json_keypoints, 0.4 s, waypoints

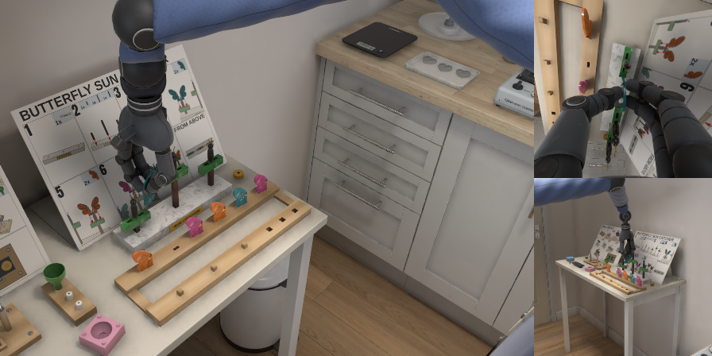R 837 214 132, 5 2 -100, 90 43 6, 0, tips 0 -11 176, 15 12 178, -15 10 178. Base. Camera 10 489 844, 65 -43 -63, -52 -85 6
{"arm": {"points": [830.5, 211.8, 251.4, 828.0, 209.5, 131.0, 846.0, 218.1, 132.1], "thumb": [0.0, -10.9, 176.0], "index": [15.2, 12.2, 177.6], "middle": [-15.2, 10.4, 177.7]}, "base": [0.0, 0.0, 0.000]}

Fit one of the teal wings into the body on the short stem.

{"arm": {"points": [829.7, 214.0, 243.6, 827.2, 213.3, 123.2, 846.4, 219.0, 124.5], "thumb": [0.0, -0.3, 171.9], "index": [15.2, 4.9, 175.0], "middle": [-15.2, 2.3, 174.5]}}
